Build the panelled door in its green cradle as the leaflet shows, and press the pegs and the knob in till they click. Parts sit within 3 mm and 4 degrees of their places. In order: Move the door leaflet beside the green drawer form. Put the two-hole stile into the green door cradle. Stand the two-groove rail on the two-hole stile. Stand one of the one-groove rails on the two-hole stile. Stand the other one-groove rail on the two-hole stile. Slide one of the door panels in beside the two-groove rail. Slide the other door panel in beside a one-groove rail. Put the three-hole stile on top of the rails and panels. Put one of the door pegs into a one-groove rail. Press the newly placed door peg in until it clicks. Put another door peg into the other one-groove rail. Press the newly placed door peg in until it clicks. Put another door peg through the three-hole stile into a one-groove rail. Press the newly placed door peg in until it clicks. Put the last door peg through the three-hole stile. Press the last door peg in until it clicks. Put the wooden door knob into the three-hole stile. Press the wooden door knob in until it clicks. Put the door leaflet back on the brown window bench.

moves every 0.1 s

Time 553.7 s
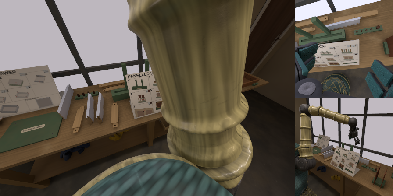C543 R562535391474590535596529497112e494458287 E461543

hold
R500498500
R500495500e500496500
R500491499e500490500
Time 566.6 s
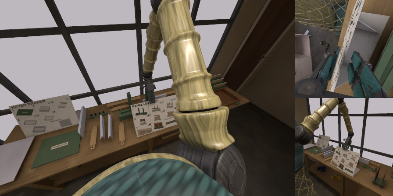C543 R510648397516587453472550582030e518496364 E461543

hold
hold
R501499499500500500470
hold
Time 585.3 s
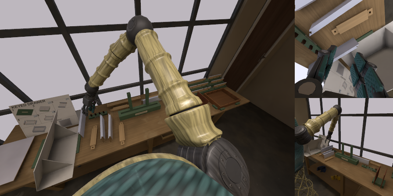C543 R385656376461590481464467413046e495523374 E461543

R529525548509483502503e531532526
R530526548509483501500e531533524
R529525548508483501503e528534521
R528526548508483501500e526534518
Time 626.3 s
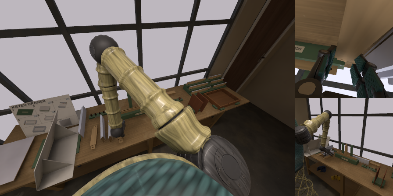C543 R442690370482570569402492482044e458535356 E461543

R506467503496516517500e542475523
R506472505495518519500
R505476505495518519500
R503480506495518519500
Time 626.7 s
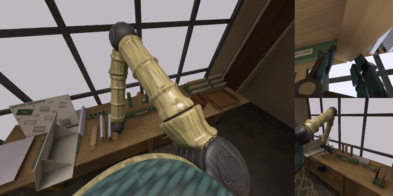C543 R444678371481570568407465510044e477526366 E461543

R502484506495518519500
R501487508495518519500
R501488508495519519500
R501490508495519518500
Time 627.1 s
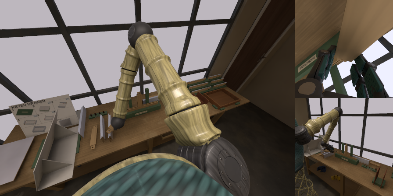C543 R445673375480570568427443538044e494527376 E461543

R500491508495518518500
R499492508494518519500
R500493509494518519500
R500495510495518519500
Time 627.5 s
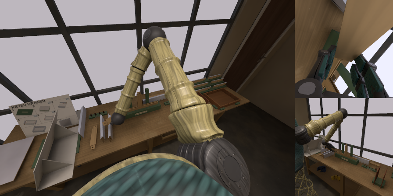C543 R444669379480571568459431560044e510532383 E461543

R499496509495518519500
R499497509495518519500
R499497510494518519500
R498498510494518519500
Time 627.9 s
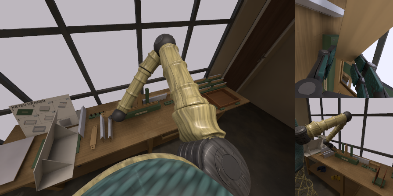C543 R444668383478571567498431572044e524540389 E461543

R498498509494518519500
R498499509494518519500
R499500510494518518500
R499500510495518518500
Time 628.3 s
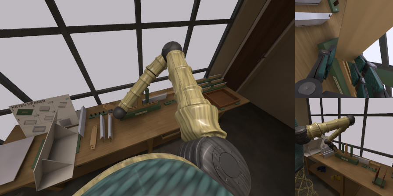C543 R444668388478571567537443573044e536549393 E461543

R498500509495518518500
R498502509494518519500
R498502510494518519500
R499502510494518519500
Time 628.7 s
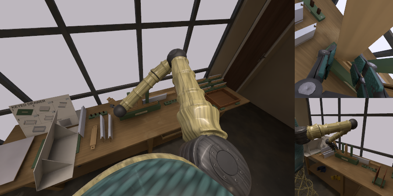C543 R443669392476571567569464563044e545559395 E461543

R499503509494518518500
R499503508494518518500
R500503508494518518500
R501503507495515515500
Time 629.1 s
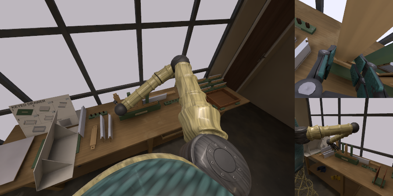C543 R443671396476571566590491543044e552568395 E461543

R501503506496511512500
R500502503498506507500
hold
hold
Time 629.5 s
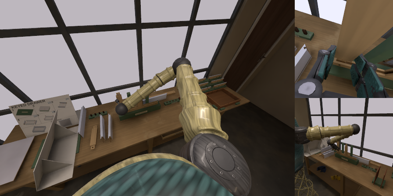C543 R443672397475571566593500536044e555572395 E461543

hold
R499501499
R499504499
R499506499
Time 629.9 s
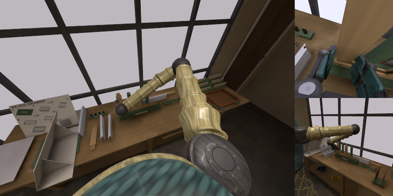C543 R443673397475571566593500536044e555572395 E461543

R500508499501500500500
R500510499
R500511499
R499513500
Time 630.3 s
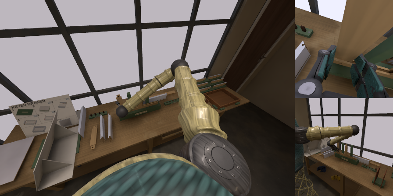C543 R443677397475570567593499536045e553575396 E461543

R499514500
R499512499
R500509499
R500505499
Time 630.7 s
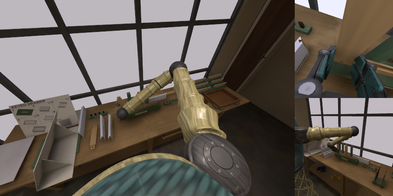C543 R443682397475570567593499536045e551578396 E461543

hold
hold
hold
R499500500500500499516
hold
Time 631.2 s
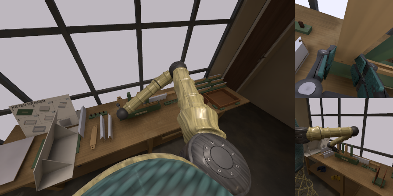C543 R442682397475570567593499536054e551578396 E461543

hold
hold
R503494494
R506484484
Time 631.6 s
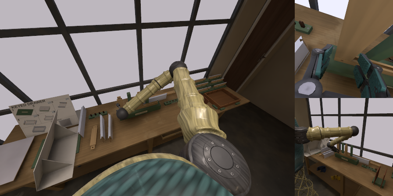C543 R443681395475570567593499536061e551578396 E461543

R502480471495501499500
R491484458486501496500
R476488453479501493500
R463489455475501491500e463487501
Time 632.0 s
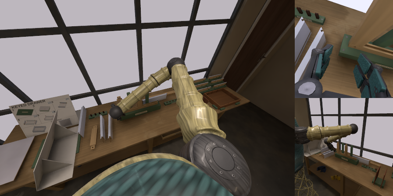C543 R437674378481584550594501535061e547572396 E461543

R456489460474502491500e456492499
R452489463473502491500e454494498
R450491466473501491500e455502497
R448493469473501492500
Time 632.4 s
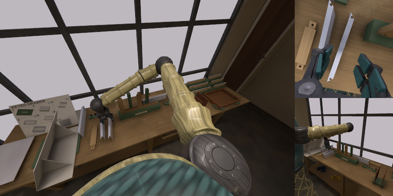C543 R417670363495599515595500532061e528570395 E461543

R448498470473501492500
R448503472473501492500
R451512473473502492500e454537489
R455522476473502492500e457547486
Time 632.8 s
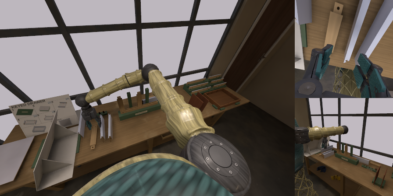C543 R396673351508597475596500529061e507580391 E461543

R463535479475502493500e461553483
R472546482478502494500e465557480
R483550486483501495500
R492544491489501497500
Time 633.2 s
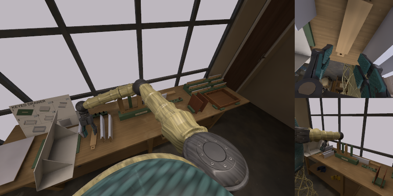C543 R386692344516584448596499528061e492603383 E461543

R498530495494501499500
R500513497
hold
R500500500
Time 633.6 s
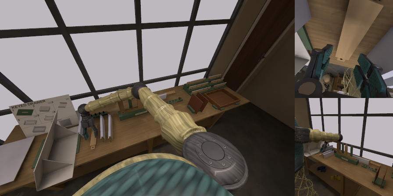C543 R385697344516582445596500527061e489609381 E461543

R500501500500500500500
R500500500
R501506496
R504517488
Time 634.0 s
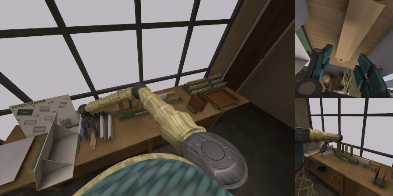C543 R386699342516582445596500527061e489610380 E461543

R505521484500500501500
R504516489
R502508495
hold
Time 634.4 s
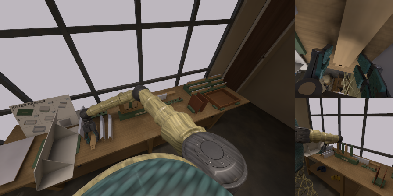C543 R387705338515582445596501527061e490613379 E461543

hold
R500499500500500500460
R500499500500500500460
R500500500500500500460
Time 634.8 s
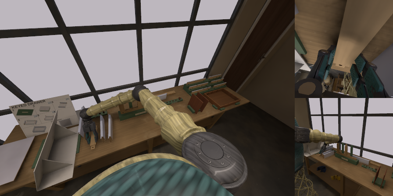C543 R387705338515582445596501527045e490613380 E461543

R500500500500500500460
R500500499500500500490
R500500499500500500490
R500500500500500500490
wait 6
R500501500
hold
hold
R500492500
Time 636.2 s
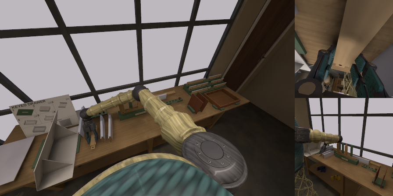C543 R387705339515582445596501527045e490613380 E461543

R500482499
R502468497
R506457494
R512448492e515475513
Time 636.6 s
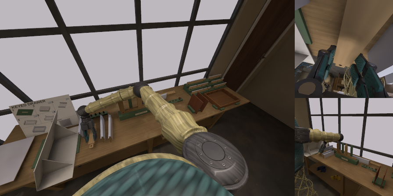C543 R389693337515582445596501527045e493606383 E461543

R518444491500499499500e521473514
R525445495
R530446499
R536450504
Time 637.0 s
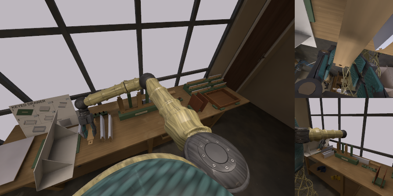C543 R399669335515583446596501528045e504593389 E461543

R540452508500500500500
R543456512504500501500e547473512
R545460515508499502500
R547464519511499504500
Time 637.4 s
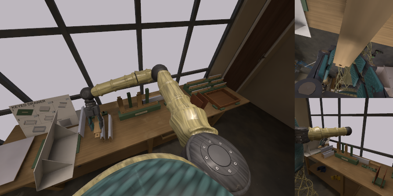C543 R417651340513586451596501528045e525581395 E461543

R549468522513499505500
R550472525515499505500e561472501
R551476527516500505500e561478497
R551480529517500505500e564483494
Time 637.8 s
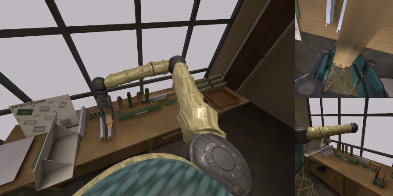C543 R438638350505596471596504529045e551568396 E461543

R551483530518499505500
R552487531518499505500
R552490533518499506500
R551493536519499506500e569504479
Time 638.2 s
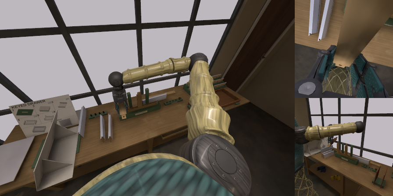C543 R460632364496600497595505531045e580564390 E461543

R551496537520500506500
R550501538520500506500
R549504537519499506500
R547507538519499505500
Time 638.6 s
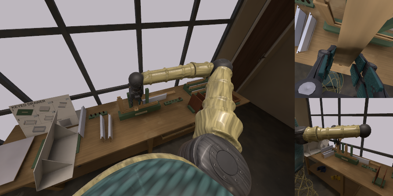C543 R481632380486596524594506533045e609569377 E461543

R546511540519500505500
R545516540519500506500
R544519540519500506500
R542523540518500505500
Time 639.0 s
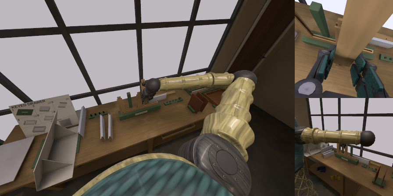C543 R501638397478584549594504535045e633577360 E461543

R539527540517500504500
R535531540516500504500
R533535539515500504500
R530539538514500504500
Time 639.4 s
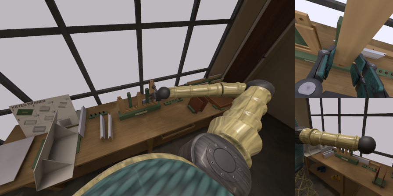C543 R516652415473569567593502536045e644582347 E461543

R527541536512500503500
R521537530509500502500
R514529522506500502500
R508517511503500501500
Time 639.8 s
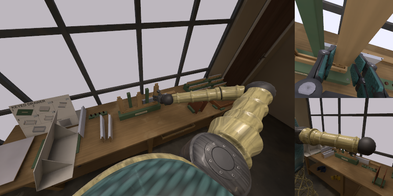C543 R525667428470558575593502536045e645583346 E461543

hold
hold
R499499499
hold
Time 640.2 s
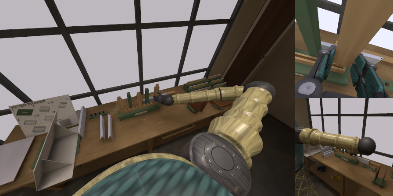C543 R526669429470558576593501536045e644583347 E461543

hold
R499499500
hold
hold
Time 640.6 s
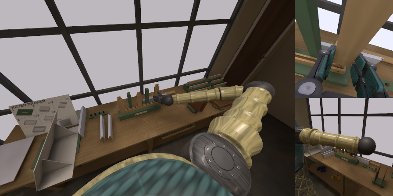C543 R526669429470558576593501536045e644583347 E461543

hold
R499501499501500500500
R500504500
R500506500
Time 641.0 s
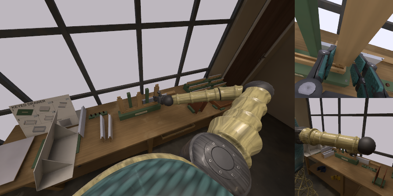C543 R526669429470557576593501536045e644583347 E461543

R499507499501500499500
R499509499
R500511499
R500513499
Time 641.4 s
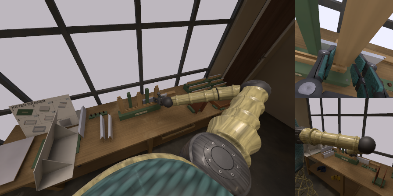C543 R526674429470557577593500536045e642583350 E461543

R500514500
R500512500
R500509499
R500505499
